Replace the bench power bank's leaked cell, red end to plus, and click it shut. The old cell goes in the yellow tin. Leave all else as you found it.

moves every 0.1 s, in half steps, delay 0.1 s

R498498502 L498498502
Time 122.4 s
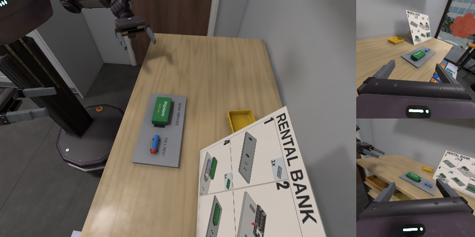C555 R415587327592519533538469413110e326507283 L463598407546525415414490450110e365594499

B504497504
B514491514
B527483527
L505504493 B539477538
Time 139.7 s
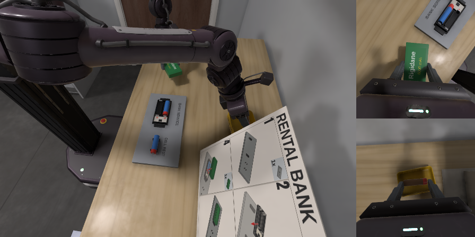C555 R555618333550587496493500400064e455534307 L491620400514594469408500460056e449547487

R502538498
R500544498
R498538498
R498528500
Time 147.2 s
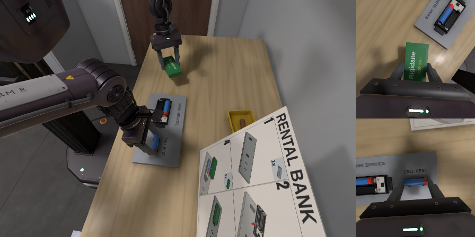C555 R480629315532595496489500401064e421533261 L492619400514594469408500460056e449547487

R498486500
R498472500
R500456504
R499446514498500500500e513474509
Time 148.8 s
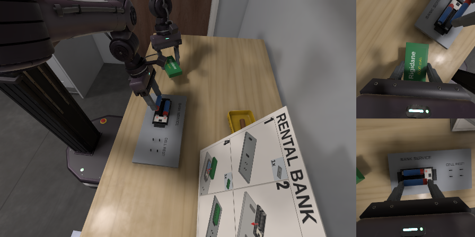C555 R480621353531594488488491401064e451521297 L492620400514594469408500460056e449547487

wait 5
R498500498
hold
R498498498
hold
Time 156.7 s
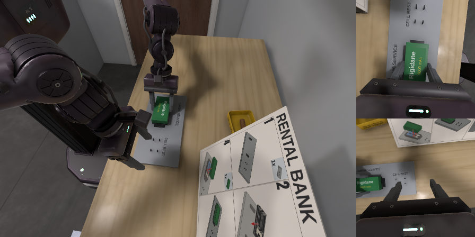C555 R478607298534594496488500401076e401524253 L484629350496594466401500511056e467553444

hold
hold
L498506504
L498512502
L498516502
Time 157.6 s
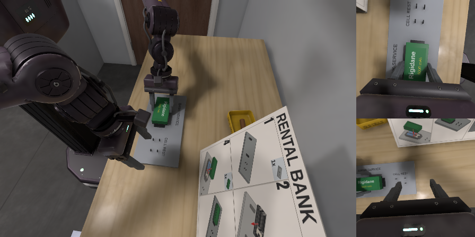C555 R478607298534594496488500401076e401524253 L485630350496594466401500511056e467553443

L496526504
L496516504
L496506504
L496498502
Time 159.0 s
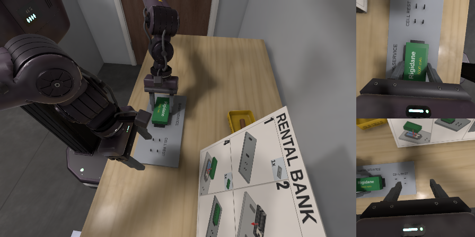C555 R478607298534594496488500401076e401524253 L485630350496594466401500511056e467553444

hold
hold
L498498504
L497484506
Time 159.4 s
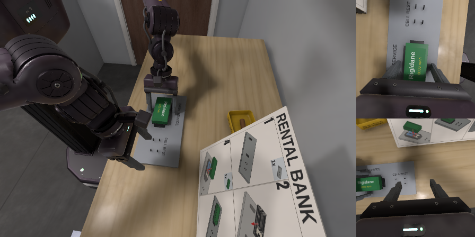C555 R478607298534594496488500401076e401524253 L484629350496594466401500512080e467553444

L499464510
L502444522
L503432538
L503428554e500456544
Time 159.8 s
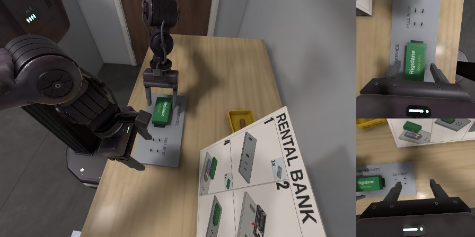C555 R478607298534594496488500401076e401524253 L485622352496594466401500512080e468550446

L505434563e498438552
L505448559e494436550
L504462550e493456540
L501474536e494480526
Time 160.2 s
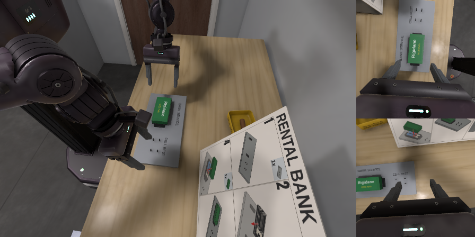C555 R478607298534594496488500401076e401524253 L486607366496594466401500512080e466536460

L500484524e497486516
L499494512e499484506
L499498506e502486502
Le502494498
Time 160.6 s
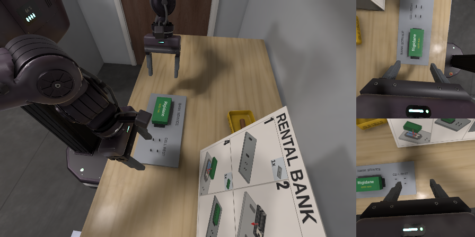C555 R478607298534594496488500401076e401523253 L487605370496594466401500512080e465533463

hold
hold
hold
hold
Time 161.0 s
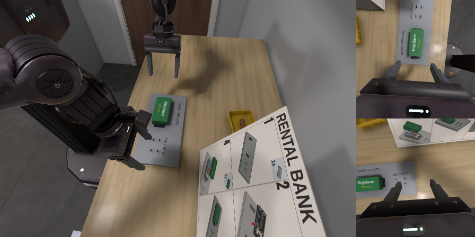C555 R478607298534594496488500401076e401523253 L487605370496594466401500512080e465532463

hold
hold
hold
hold
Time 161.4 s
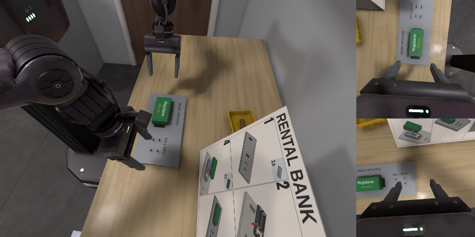C555 R478607298534594496488500401076e401523253 L487605370496594466401500512080e465532463

hold
hold
hold
hold
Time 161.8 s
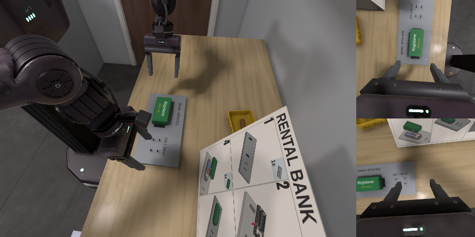C555 R478607298534594496488500401076e401523253 L487605370496594466401500512080e465532463

done
